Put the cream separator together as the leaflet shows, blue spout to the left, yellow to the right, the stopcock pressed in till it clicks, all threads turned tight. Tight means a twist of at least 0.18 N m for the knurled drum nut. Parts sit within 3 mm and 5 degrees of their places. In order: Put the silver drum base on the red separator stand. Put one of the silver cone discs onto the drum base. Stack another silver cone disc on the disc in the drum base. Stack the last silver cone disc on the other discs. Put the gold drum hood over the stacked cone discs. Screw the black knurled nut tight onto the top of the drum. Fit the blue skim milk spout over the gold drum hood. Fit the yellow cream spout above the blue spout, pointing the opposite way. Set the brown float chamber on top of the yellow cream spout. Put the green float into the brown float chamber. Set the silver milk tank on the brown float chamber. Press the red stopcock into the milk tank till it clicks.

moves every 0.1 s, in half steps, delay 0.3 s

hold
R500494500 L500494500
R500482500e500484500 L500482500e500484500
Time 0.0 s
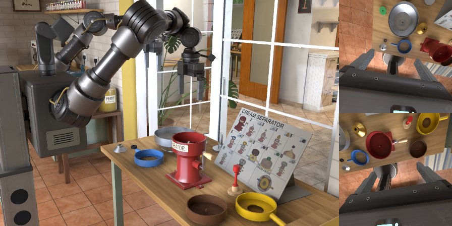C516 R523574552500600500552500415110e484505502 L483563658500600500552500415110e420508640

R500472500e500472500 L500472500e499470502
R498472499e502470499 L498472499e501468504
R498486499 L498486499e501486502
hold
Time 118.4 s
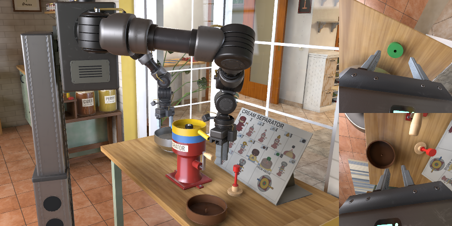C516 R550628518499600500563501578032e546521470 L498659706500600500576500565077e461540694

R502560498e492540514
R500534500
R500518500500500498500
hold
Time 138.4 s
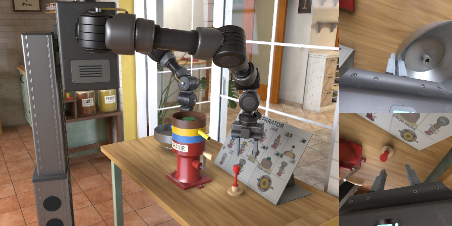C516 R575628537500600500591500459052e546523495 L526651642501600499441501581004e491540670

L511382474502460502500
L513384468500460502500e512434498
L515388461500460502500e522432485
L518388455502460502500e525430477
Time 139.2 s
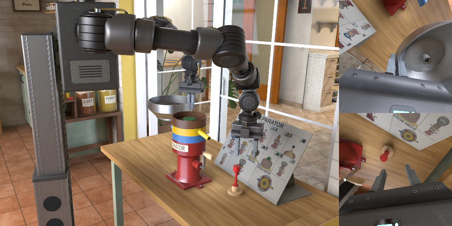C516 R575628537500600500591500459052e546523495 L531602630501600499406501534004e494510672

L529410425500460502500e528420429
L531416421500462502500e525418419
L535424413500462502500e527436413
L537438409500462502500e529456407
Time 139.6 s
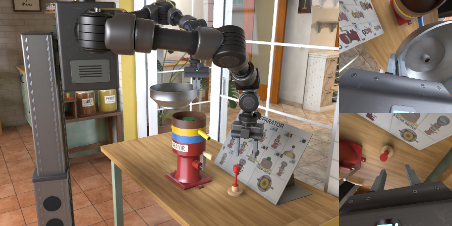C516 R575628537500600500591500459052e546523495 L536585619501600500400501509004e499495664

L539462403500462502500e531470399
L541488403500462500500e531488399
L531526425500466500500e531520419
L516554453500470502500
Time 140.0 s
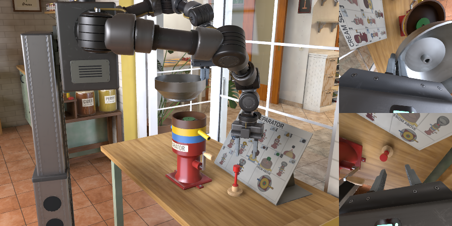C516 R575628537500600500591500459052e546523495 L543572601500600500402500481004e504483648

L505560482498482502500
L500544498498494502500
L498522504
hold
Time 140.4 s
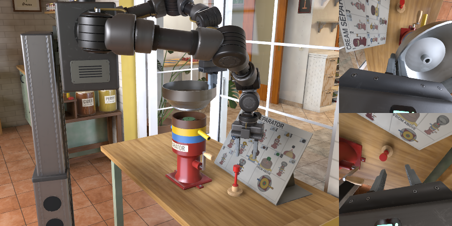C516 R575628536500600500591500459052e546523495 L549579587501600501409502458004e511487631

hold
hold
L498498498498500504500
hold
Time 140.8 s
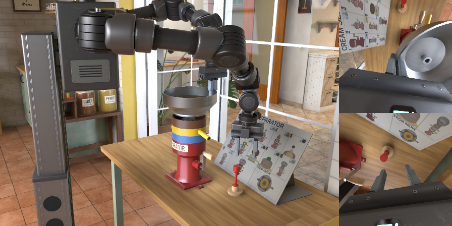C516 R575628537500600500591500459052e546523495 L549582588501600500409501458004e511490631

hold
L496506500
L496514498498500504500
L496518498
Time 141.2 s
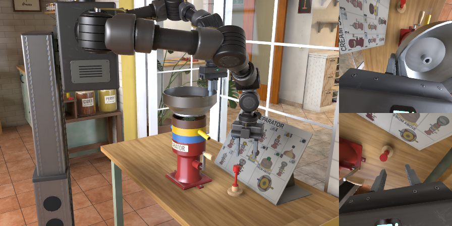C516 R575628537500600500591500459052e546523495 L549583587501600500409501458004e512490631

L498516498
L498516500
L498512500
L498506500
